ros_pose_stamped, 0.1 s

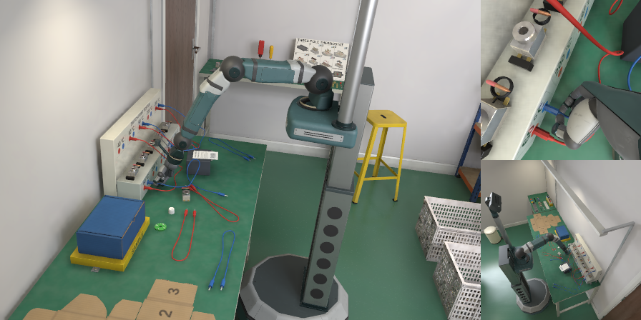R 654 232 829, 39 67 -62, 5 -69 -72, 0, tips 17 38 105, 19 53 107, 7 45 64. Base. Camera 47 1718 1824, 15 -87 -47, -97 -21 8
pose: {position: {x: 0.6536, y: 0.2324, z: 0.8292}, orientation: {x: -0.899, y: 0.058, z: -0.194, w: 0.388}}
gripper: {position: 0.0000}
thumb: {thumb_x: 0.0174, thumb_y: 0.0380, thumb_z: 0.1052}
index: {index_x: 0.0190, index_y: 0.0533, index_z: 0.1070}
middle: {middle_x: 0.0066, middle_y: 0.0446, middle_z: 0.0638}
base: {forward: 0.0000, left: 0.0000, turn_left: 0.000}

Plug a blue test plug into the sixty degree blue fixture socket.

pose: {position: {x: 0.6554, y: 0.2325, z: 0.8308}, orientation: {x: -0.899, y: 0.056, z: -0.195, w: 0.388}}
gripper: {position: 0.0109}
thumb: {thumb_x: 0.0174, thumb_y: 0.0270, thumb_z: 0.1082}
index: {index_x: 0.0170, index_y: 0.0672, index_z: 0.1080}
middle: {middle_x: 0.0066, middle_y: 0.0436, middle_z: 0.0728}
base: {forward: 0.0000, left: 0.0000, turn_left: 0.001}
